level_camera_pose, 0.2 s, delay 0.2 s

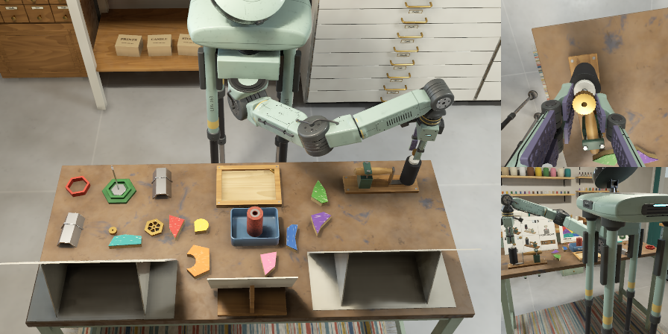R 540 1368 1160, 0 100 0, -11 0 -99, 26. Base. Camera 1551, 1 78 62, 100 -1 0
R635842540500600500489500401026 B500500500

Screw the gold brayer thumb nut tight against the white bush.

R635845540500600500494500400018
